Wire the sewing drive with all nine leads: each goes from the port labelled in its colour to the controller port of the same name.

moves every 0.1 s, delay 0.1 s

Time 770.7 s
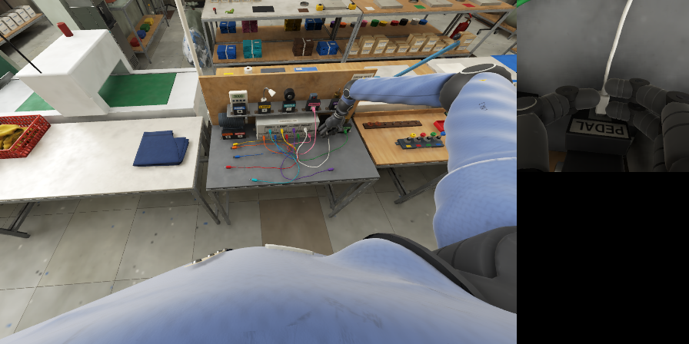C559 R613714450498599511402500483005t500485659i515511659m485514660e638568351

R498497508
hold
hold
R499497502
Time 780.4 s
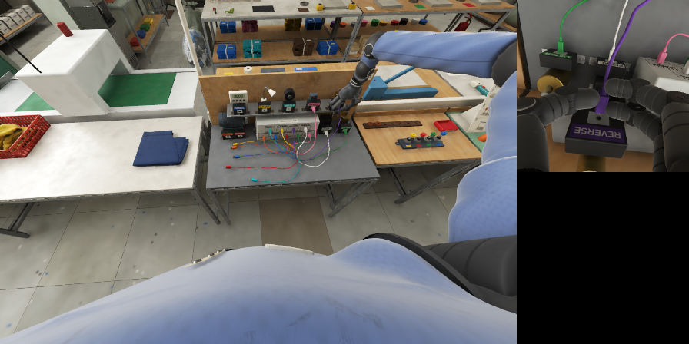C559 R617670455499599513402501483006t500484658i515511659m485514660e647547345

R499499503
R499499503501500501500
R498498503
R499497502
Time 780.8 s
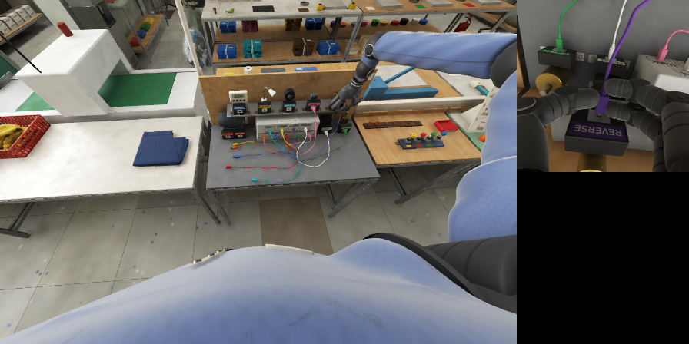C559 R617671457497599514402500483006t500484659i515511659m485514660e647548345

R498497502
R498498502
hold
hold
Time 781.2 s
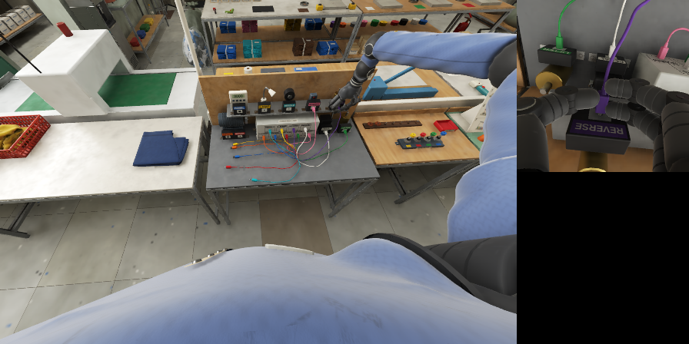C559 R617671458497599514402499483006t500485658i515511659m485514660e646548346

R499498504t500520487i500485491m500482490
R499497506t500521486i500484491m500481490
R498497507m500480489
R498497508i500484491
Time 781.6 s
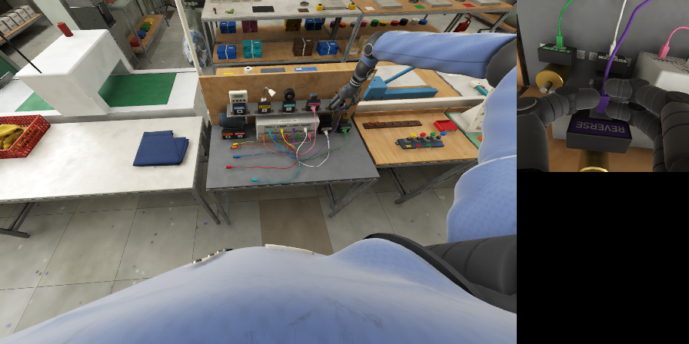C559 R617671459497599514402499483005t500485658i515511659m485514660e645548347

hold
hold
hold
R498498504502504500500
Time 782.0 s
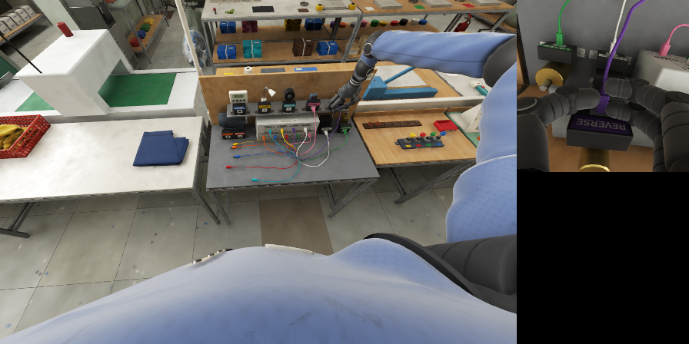C559 R617671460497599514402499483005t500485659i515511659m485514661e644548348

R497498504502506500500
R497498504501504500500
R498498505501502500500
hold
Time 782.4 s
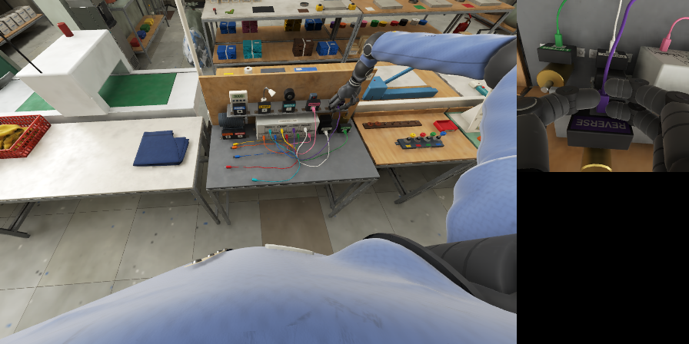C559 R617671460498599516401500488005t500485659i515511659m485514661e645549347

hold
R499498501
R500497499
Rt500514490i500490494m500486492
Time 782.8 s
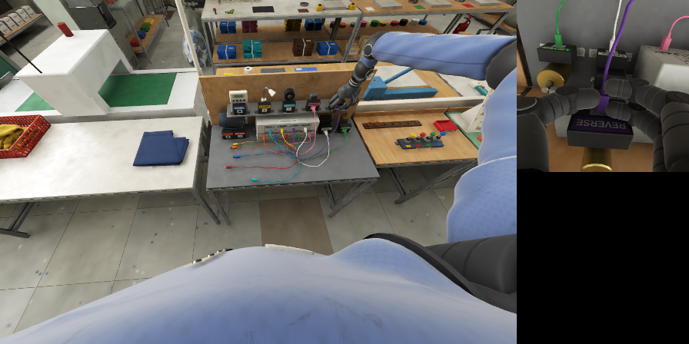C559 R617671460498599516401500489005t500485659i515511659m485514661e646549346

Rt500501497i500502499m500498497
R499498499t500492500i500511501m500507499
Rt500490500i500512501m500508499
Rt500490502i500511502m500508500
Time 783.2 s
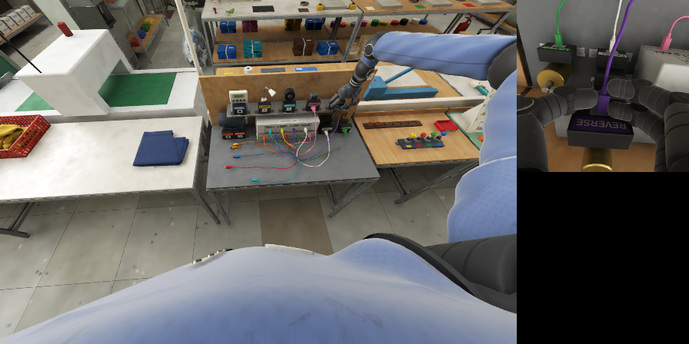C559 R617671459498599516401500489013t500481658i515516659m485518660e647549345

Rt500496501i500504501
Rt500499500
Rt500501499m500499500
hold
R499498499t500501500
hold
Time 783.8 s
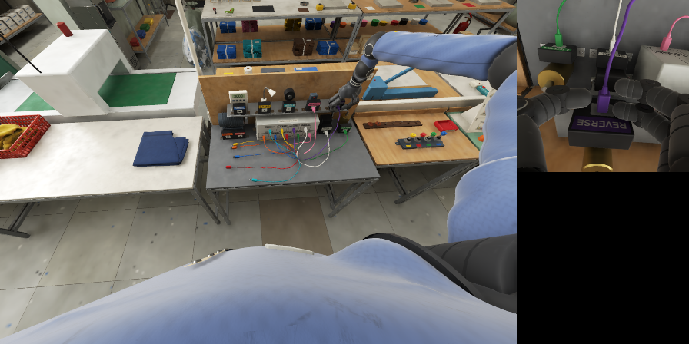C559 R617670459498599516401500489025t500475658i515523660m485523660e647549345

hold
hold
hold
R499498498
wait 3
R498486493500499500500t500496500i500504500m500504500
R495476485500497500500
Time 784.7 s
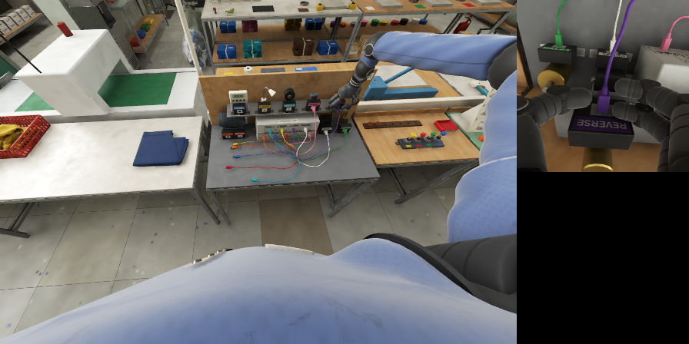C559 R617670459498599516401500489025t500476659i515523660m485523660e647549345

R486476475500492500500
R476483466499488500500e514490487
R467491462499485500500e511492489
R460497463499484500500e508496492
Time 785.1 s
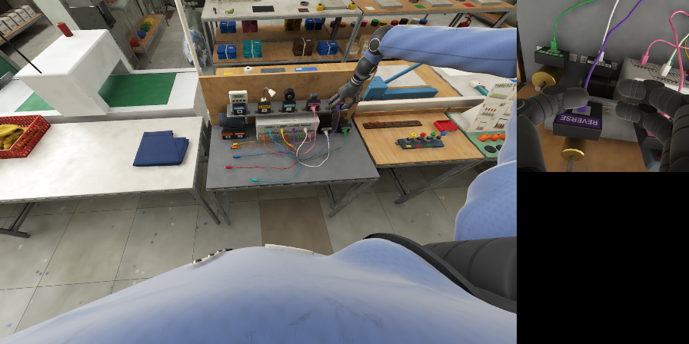C559 R609662447496599516403500475032t500472659i515527660m485526660e654544339

R456503464499483500500e503502497
R456504465499483500500e501501499
R456506465499484500500
R456507467499484500500
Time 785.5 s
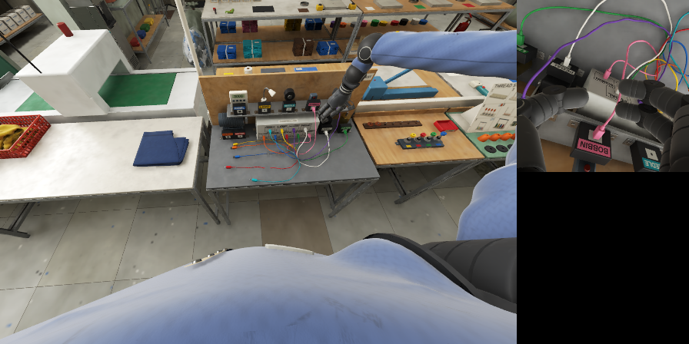C559 R591663432493599514413501451032t500472659i515527660m485526660e657542336

R456508468499484500500
R455510467499483500500e491503509
R455511468499483500500
R454511469500484500500
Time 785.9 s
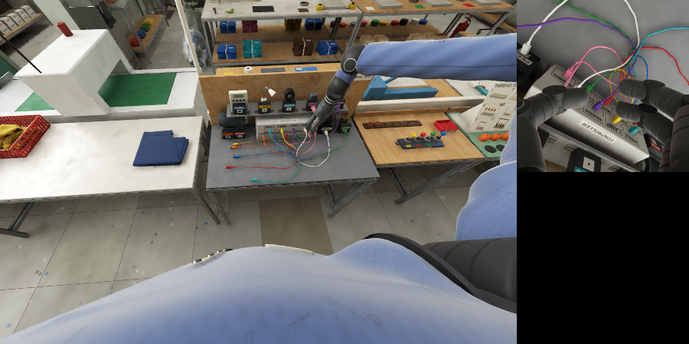C559 R572667418490599512428501431032t500472659i515527660m485526660e654543338

R455513469500484500500
R456514469499483500500e484507515
R456514470499484500500e481505517
R455514471500484500500
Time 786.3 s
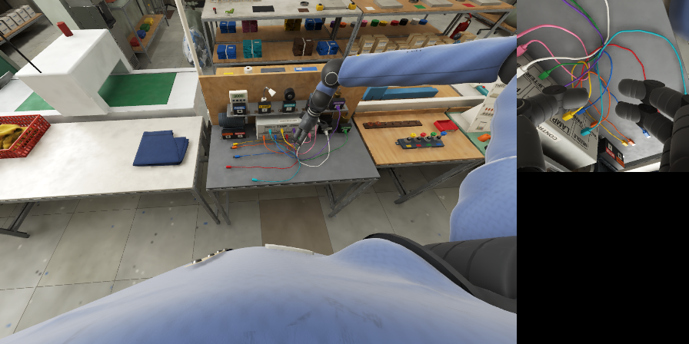C559 R552674404489599509447501415032t500472659i515527660m485526660e648545344

R455515471500484500500
R457516471500484499500
R456517471500483500500e473511519
R456519472500483500500e469512520
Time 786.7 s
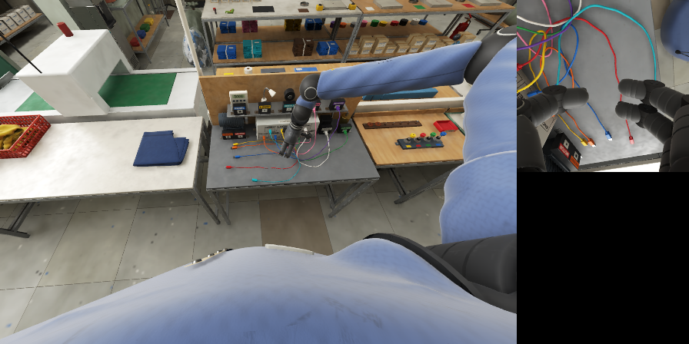C559 R533682392488599506470502405032t500472659i515527660m485526660e637550353

R457519472500484500500e468515519
R458521471500484500500e466518518
R458522473500484500500e466519517
R459525474500484500500e464521516
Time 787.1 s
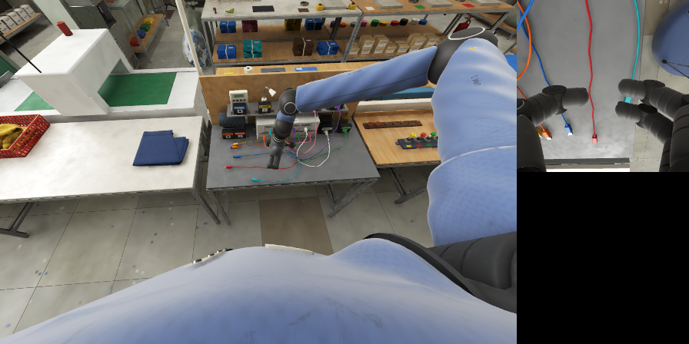C559 R514691379487599503495502400032t500472659i515527660m485526660e622555362

R462528476501484500500e464522514
R466530477501485500500e465522512
R477528483500488500500e475521507
R487522491500491500500
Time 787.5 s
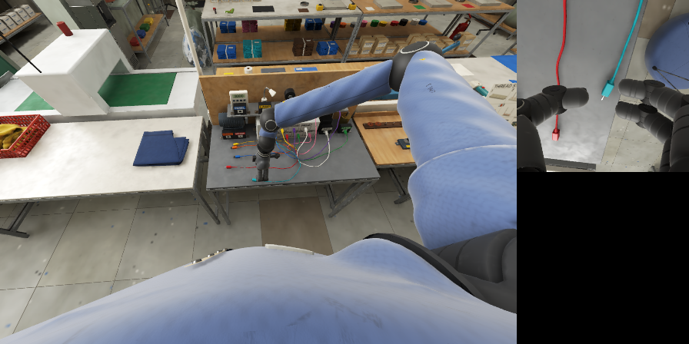C559 R499704369488599500519502402032t500472659i515527660m485526660e605564369

R495513495
hold
hold
hold
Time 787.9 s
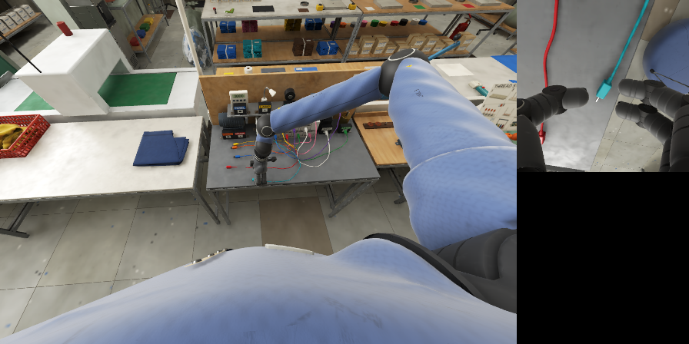C559 R497709368488599499524502403032t500472659i515527660m485526660e600569370

hold
R499499499
hold
R500500499
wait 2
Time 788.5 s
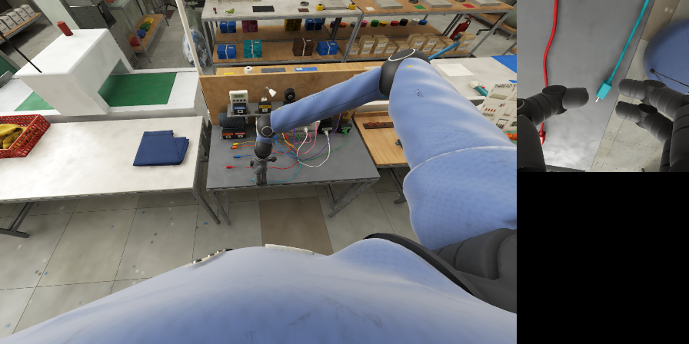C559 R497710368488599499524502403032t500472659i515527660m485526660e601569370

hold
R498502498501505500500t500507500i500495500m500495500
R498507497501510500500
R498510496500513500500i500495500
R498510496500514500500t500503500i500495500m500495500
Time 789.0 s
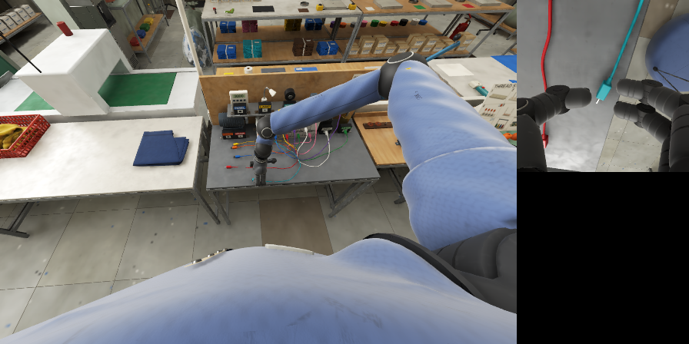C559 R497711367488599501517503401024t500477659i515524660m485523660e601571370

R498510497500510500500i500496500
R498510497500506500500t500497500i500499500m500500501
R498508499t500502498i500497498m500497499
R499507499t500502500i500499500m500499500
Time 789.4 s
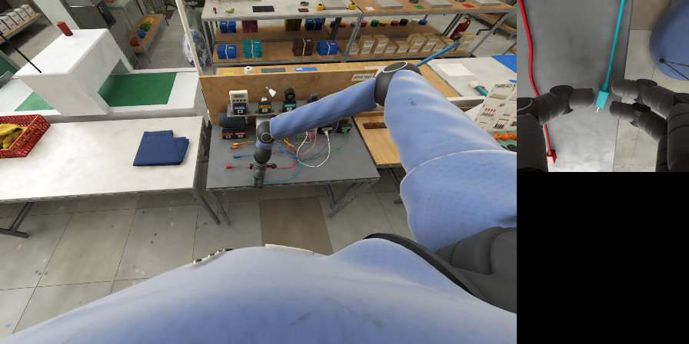C559 R496716366488599502501502400018t500479659i515519660m485519660e601577369

R499504499t500503499i500497499m500497499
Rt500506497i500494498m500494498
Rt500500501i500500501m500500501
Rt500502501i500498501m500498501
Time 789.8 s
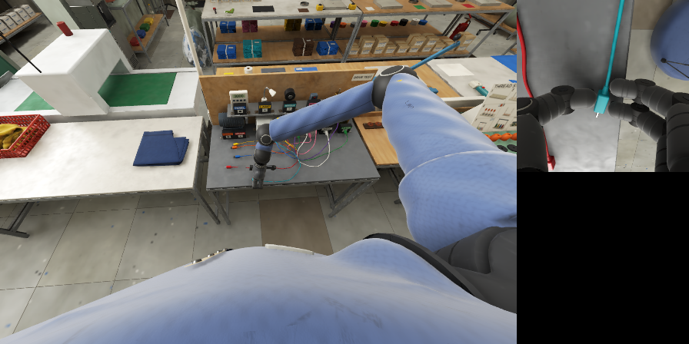C559 R496719366488599502501502400012t500482657i515516659m485516659e600578368

Rt500497502i500497501m500501501
Ri500495500
Ri500495500
Ri500495500
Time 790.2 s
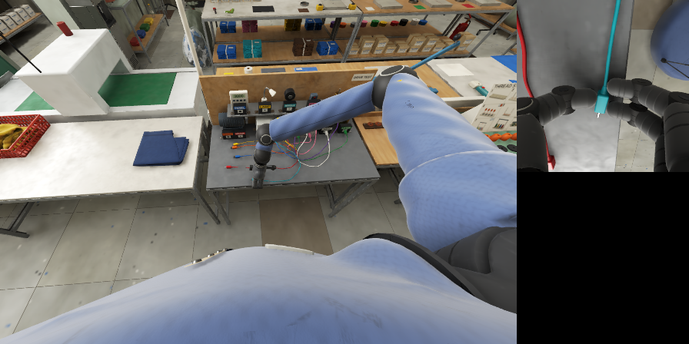C559 R496719366488599502501502400011t500481659i515513660m485516660e600578369

Ri500495500
Ri500495500
Rt500504499i500499499m500498499
Rt500510495i500495496m500493497
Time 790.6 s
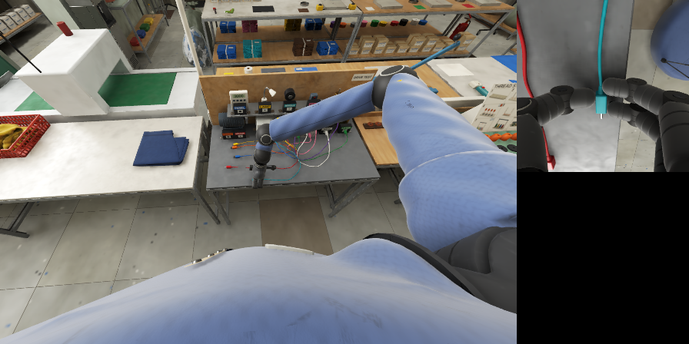C559 R496719366488599502501502400010t500480659i515508661m485516660e600578369

Rt500515492i500491493m500488494
Rt500515492i500489493m500488494
Ri500488493m500488494
hold
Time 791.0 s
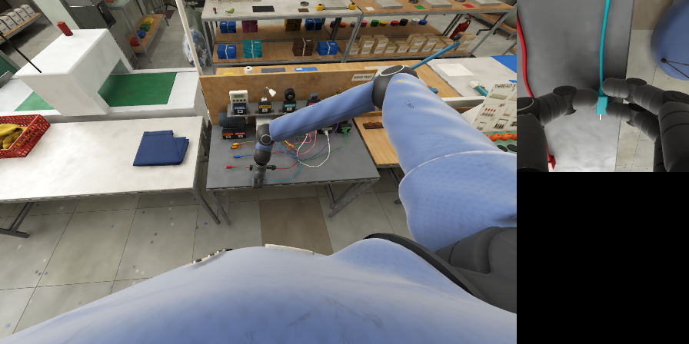C559 R496719366488599502501502400006t500483658i515508660m485514659e600578368

Rt500514492
Rm500488494
R499497499
R500488499500501500500e503491501
R501477501500504500500
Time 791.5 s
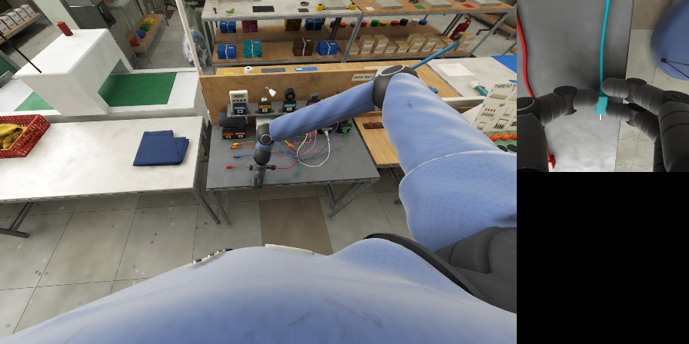C559 R496718366488599502501502400005t500483658i515508660m485514659e600578368

R504469506500509500500
R509465512500514499500
R515466517500516499500
R518467521499517499500e520477496
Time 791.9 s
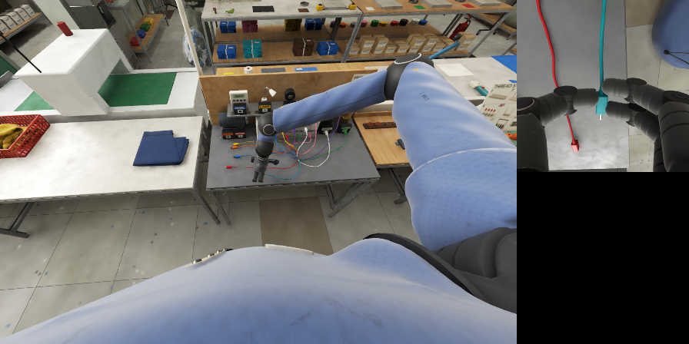C559 R499704370488599505485503401005t500483658i515508660m485514659e605571369

R521470523499518499500
R521471526500518500500
R522474526499518500500
R522475527499518499500
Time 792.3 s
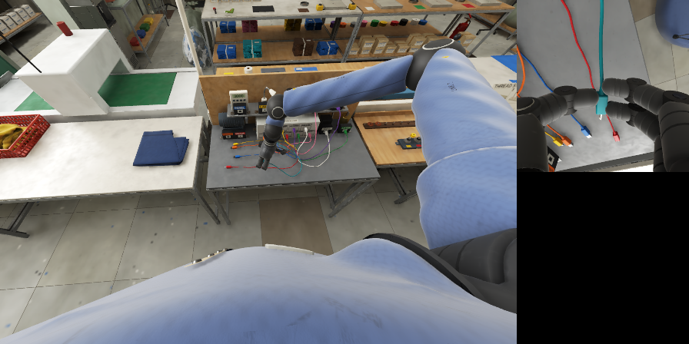C559 R509692382490599507458502409005t500483658i515508660m485514659e614561366

R522477528500518499500
R523479530500518499500e516487493
R524479531500518499500e513486494
R523480531500518499500e510489495
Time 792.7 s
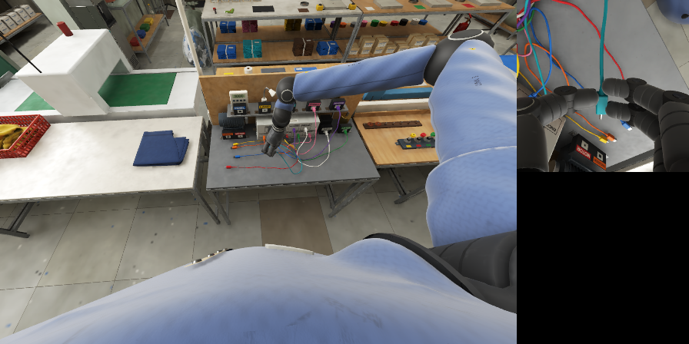C559 R519682395492599508435501424005t500483658i515508660m485514659e621556363

R522482531499518500500e509494495
R522483533499518500500e508494496
R522485534500518500500e505493498
R521485534500518499500e502496499
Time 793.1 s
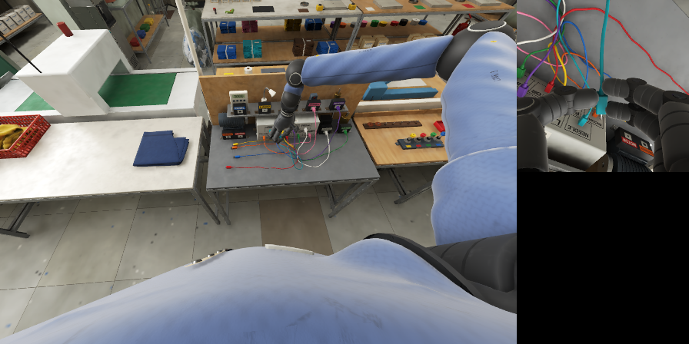C559 R530674410494600508416500445005t500483658i515508660m485514659e625550361

R520484536500518499500e499497501
R519489536500518499500e496500503
R518491538500518500500e494499505
R516494538500517500500
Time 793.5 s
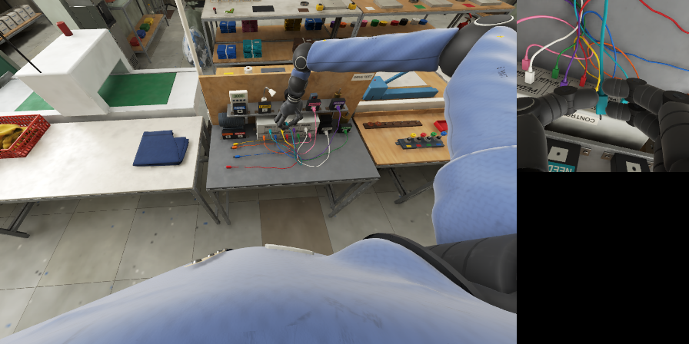C559 R539670427497600508404500471005t500483658i515508660m485514659e625549360

R513495540501515499500
R508497539501513499500
R504501533501509500500
R501503524
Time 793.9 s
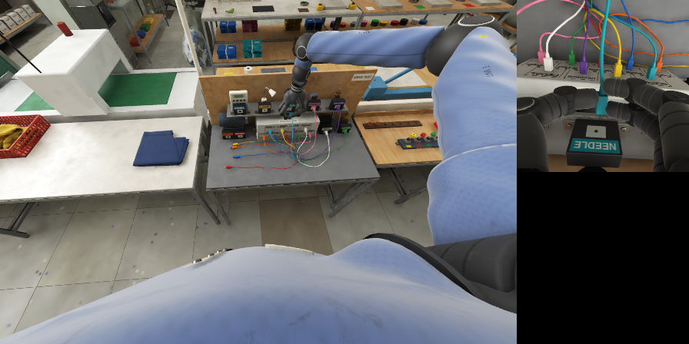C559 R545669444499600508400499492005t500483658i515508660m485514659e619550363

R500501511
R499499502
hold
hold
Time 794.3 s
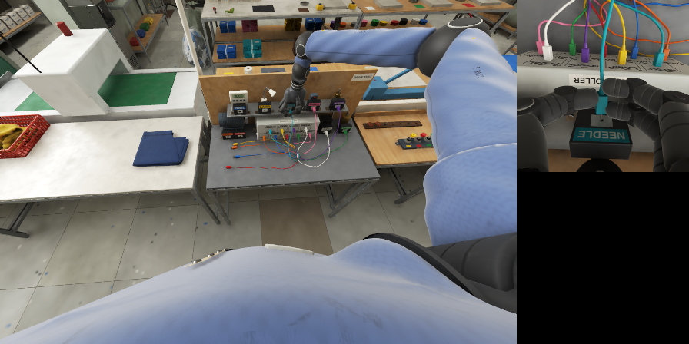C559 R545670449499600509400499494005t500483658i515508660m485514659e616551365

hold
hold
R498499500498500499500
R497499501497500499500
R497499503498500499500
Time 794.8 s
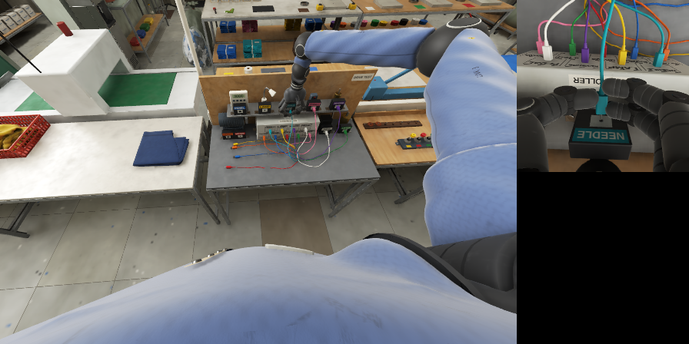C559 R545671449499600508400500494005t500483658i515508660m485514659e614551366

R499499505
R499498505
R499498505
hold
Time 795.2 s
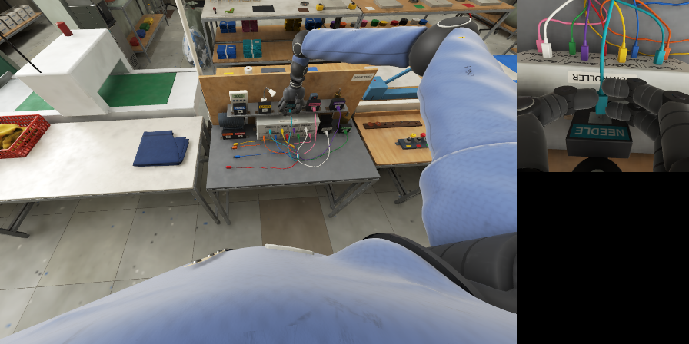C559 R545671451500600505400500494005t500483658i515508660m485514660e611551367

R498498501
hold
hold
R499498503t500517490i500486492m500486493
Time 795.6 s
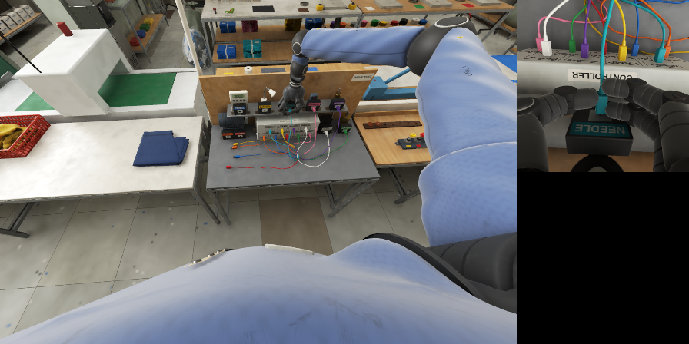C559 R544671452500600506400500494005t500483658i515508660m485514660e610551368

R498498506t500521487i500483490m500483491
R498498507t500521486i500482489m500482490
R498498507t500522486e490498505
R498498504500500500500e492498504
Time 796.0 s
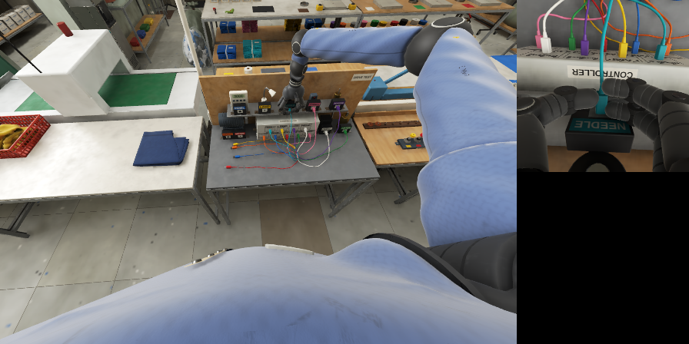C559 R544671454500600505400500494005t500484658i515508660m485514660e609552369

R498498504e494502502
hold
hold
hold
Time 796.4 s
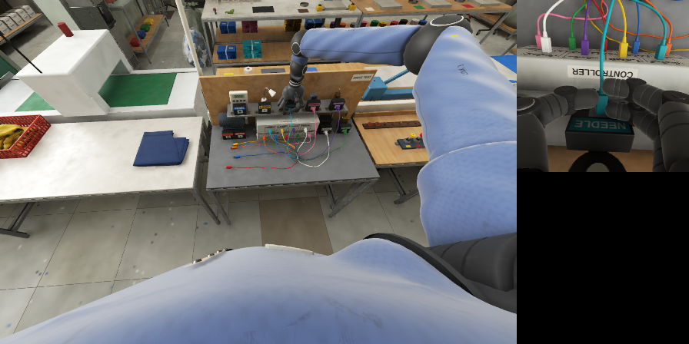C559 R544671455500600505400500493005t500484658i515508660m485514660e608551369

R499499501
R499499499
Rt500515490i500489493m500488493
Rt500503497i500503498m500500498
Rt500494500i500513500m500508500
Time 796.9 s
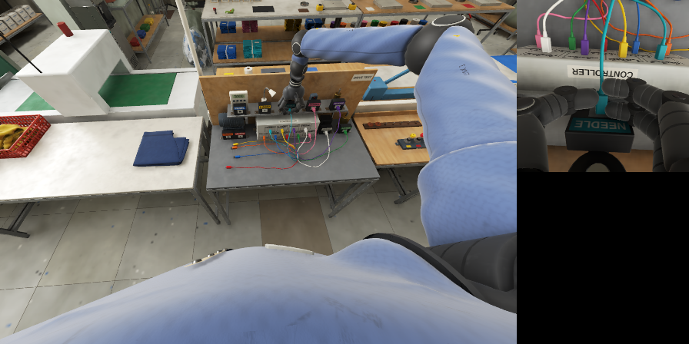C559 R544671454500600506400500494005t500483658i515508660m485514660e609551368

Rt500492501i500515501m500509501
R498498499t500491502i500513502m500509501
Rt500496501i500505501m500507501
Rt500499500m500505501
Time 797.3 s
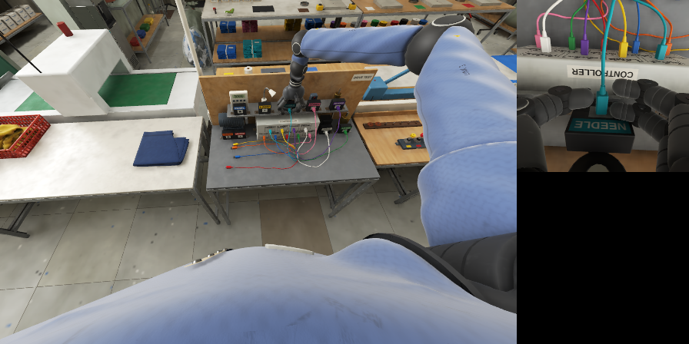C559 R544671454500600505400500494022t500476659i515522660m485521660e609551368

Rm500504501
Rt500501500
Rt500501500m500502501
Rm500501501
Rm500500501
R499496498t500496500i500504500m500504500
